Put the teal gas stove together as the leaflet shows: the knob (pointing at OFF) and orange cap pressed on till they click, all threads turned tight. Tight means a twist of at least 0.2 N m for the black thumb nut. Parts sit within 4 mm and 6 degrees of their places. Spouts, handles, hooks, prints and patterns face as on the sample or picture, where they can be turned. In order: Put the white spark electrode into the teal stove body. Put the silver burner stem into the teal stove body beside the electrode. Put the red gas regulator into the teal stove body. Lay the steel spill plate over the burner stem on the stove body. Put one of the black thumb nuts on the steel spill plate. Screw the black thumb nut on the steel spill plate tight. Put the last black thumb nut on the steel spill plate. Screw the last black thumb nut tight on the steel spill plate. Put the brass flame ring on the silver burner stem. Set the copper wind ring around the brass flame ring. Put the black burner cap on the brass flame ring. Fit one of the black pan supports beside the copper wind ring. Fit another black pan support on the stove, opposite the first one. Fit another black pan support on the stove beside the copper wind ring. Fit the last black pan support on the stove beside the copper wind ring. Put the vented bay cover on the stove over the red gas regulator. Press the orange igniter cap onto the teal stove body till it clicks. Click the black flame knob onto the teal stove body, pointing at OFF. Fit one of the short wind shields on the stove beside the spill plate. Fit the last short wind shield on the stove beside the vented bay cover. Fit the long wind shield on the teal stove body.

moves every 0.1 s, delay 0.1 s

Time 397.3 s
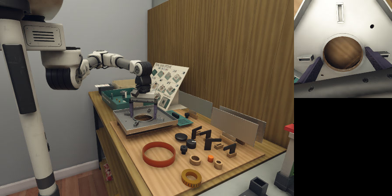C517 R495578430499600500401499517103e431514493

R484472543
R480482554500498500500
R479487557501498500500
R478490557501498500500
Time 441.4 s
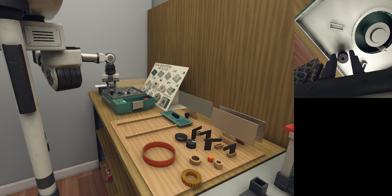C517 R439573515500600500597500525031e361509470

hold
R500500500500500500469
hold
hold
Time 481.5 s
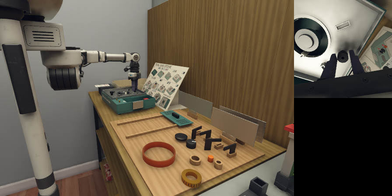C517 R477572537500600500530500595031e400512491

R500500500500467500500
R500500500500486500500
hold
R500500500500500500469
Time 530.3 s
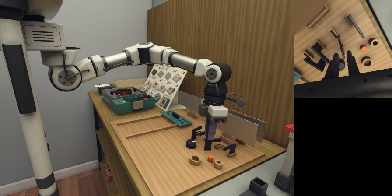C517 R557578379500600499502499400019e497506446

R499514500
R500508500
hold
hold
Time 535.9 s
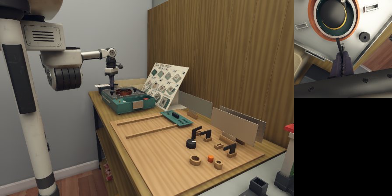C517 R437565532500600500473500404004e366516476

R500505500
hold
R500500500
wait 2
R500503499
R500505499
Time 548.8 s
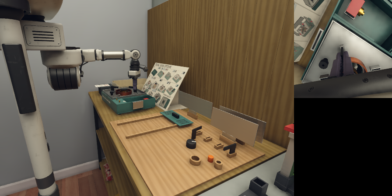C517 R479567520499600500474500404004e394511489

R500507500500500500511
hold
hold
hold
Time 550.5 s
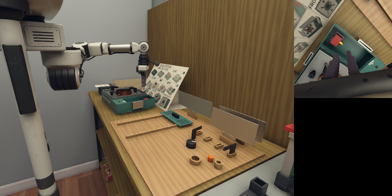C517 R496556493499600500486500401019e406503490

R534504447499493500500
R534503447500492499500
R534503447500492499500
R534504447499493500500
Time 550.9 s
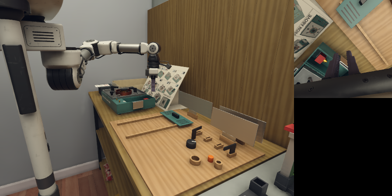C517 R510558471499600500497500400019e422500491

R534504447499493500500
R534504447500493500500
R534503446500493500500
R534504446500493500500
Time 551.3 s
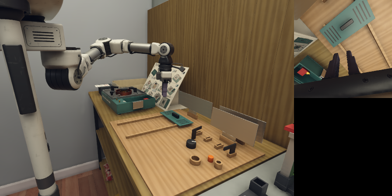C517 R524560450499600500507500400019e442498487

R534504447499493499500
R534504447499493499500
R534503447500492500500
R534504447500492500500
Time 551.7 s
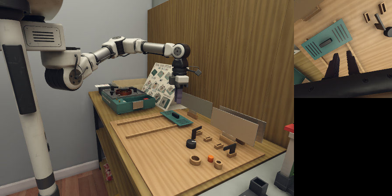C517 R538561428499600499517499401019e463497478

R534504447500493499500
R534504448500493499500
R534504447500493500500
R534505447500493500500
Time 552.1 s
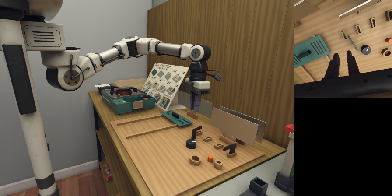C517 R552562406499600500527500404019e482498463

R534504447500493499500
R533504448500493499500
R532506449500493499500
R528513457500494500500
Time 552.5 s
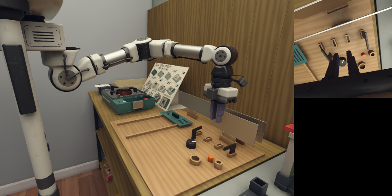C517 R565564384499600499537500407019e497501443

R521520468500495500500
R512524483
R505521494
R501513501500500499500
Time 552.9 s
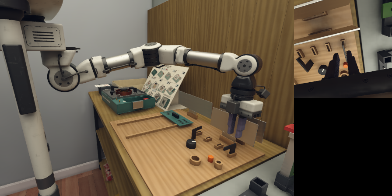C517 R574571370499600499543500410019e505507428

hold
hold
hold
R499505499500501500500
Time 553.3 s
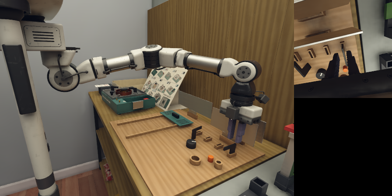C517 R574574370500600499544499410019e505509428

R499510498
R499516499
R500517500
R500517500
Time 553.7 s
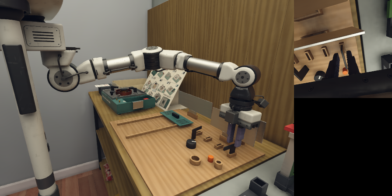C517 R574579370500600499543500410019e506510428

R500513500
R500508500
hold
R500500500
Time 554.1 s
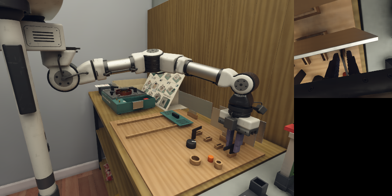C517 R574583370500600499543500410019e506513428

R500500500500500500481
hold
R500500500
hold
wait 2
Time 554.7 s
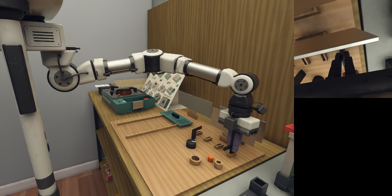C517 R574583370500600499543500410005e506513428

hold
hold
R500491500
R500480501
R498465505
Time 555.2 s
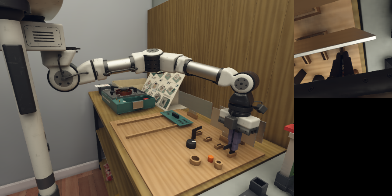C517 R574581370500600499543500410004e506513428

R493457511500498500500
R483464528500496500500
R472478544500494500500
R466490555500492500500
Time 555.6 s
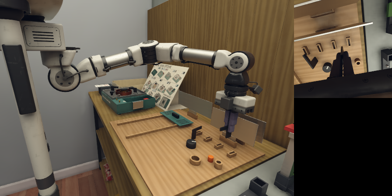C517 R570567377500600500546500411004e502504434

R465493556500492501500
R465495556500492501500
R465495556500492501500e459491548
R464495557500492501500e458504548
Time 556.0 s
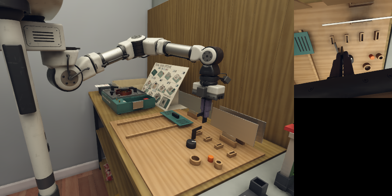C517 R556564400501600500556500417004e488497456

R464494557500492501500e456509546
R465495557500492501500
R465494556500492500500
R465495556500492500500
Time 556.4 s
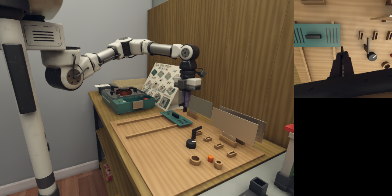C517 R541562423500600500565500424004e470498474

R465494556500492500500
R465495556500493501500
R465494556500493501500
R465494556500492501500
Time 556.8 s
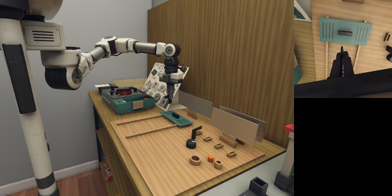C517 R527560446500600500572500431004e448496485

R465495556500492500500
R465495556501492500500e451503507
R465495556501492500500
R465495556500492501500
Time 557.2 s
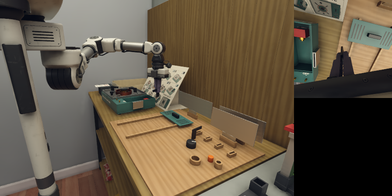C517 R512558469500600500580500440004e427496489

R465494556500492501500
R465494556500492500500
R465495556501492500500
R465495556500492500500
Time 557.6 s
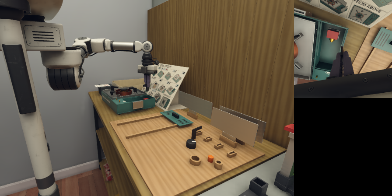C517 R498555492500600499586500449004e410497489

R465495556500493501500
R465495556500493501500
R465495556501492501500
R465495556501492500500
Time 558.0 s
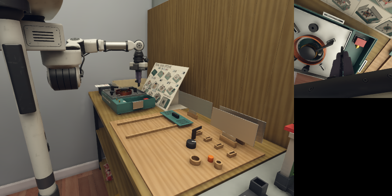C517 R484553514499600499591500458004e399499487

R465496555501492500500
R465497555500492500500
R467500552500492501500
R474513541500494501500
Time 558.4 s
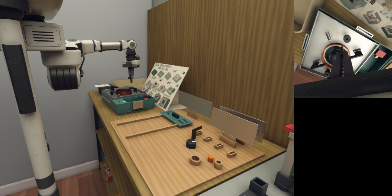C517 R470551537500600499595500469004e395500487

R484526526501497500500
R493530512501499500500
R498524504
R500513500
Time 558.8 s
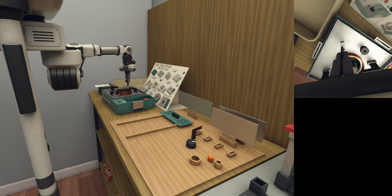C517 R464561547499600499596500473004e395505488

hold
R501500499
hold
hold
hold
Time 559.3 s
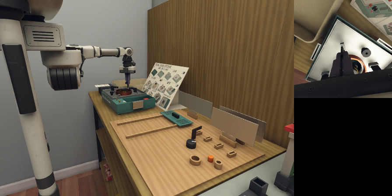C517 R464563547499600499596501473004e395507489

R501504500
R501507500500499500500
R501509499
R500508499
hold
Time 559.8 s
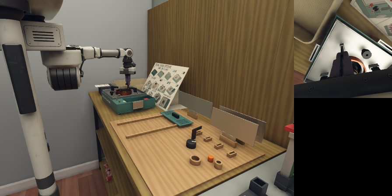C517 R464565547499600499597501474004e395508489

R500502500
hold
hold
hold
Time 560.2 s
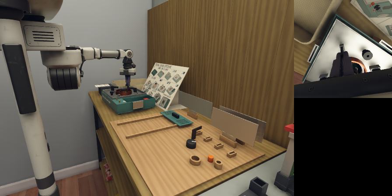C517 R464567546499600499597501474004e395508489

R500502500
R500505500
R500507500
R500507500500500500511
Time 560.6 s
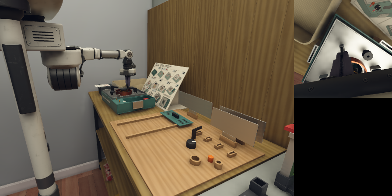C517 R464567546499600499597501474004e395509489

hold
hold
hold
hold
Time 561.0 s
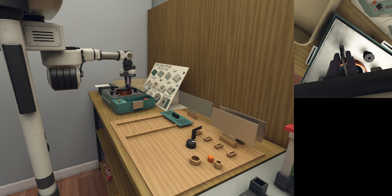C517 R464569546499600500597501474015e395510489

hold
hold
hold
hold
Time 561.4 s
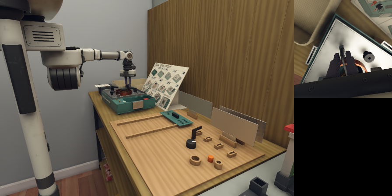C517 R464569546499600499597501474015e395510489

hold
hold
hold
hold
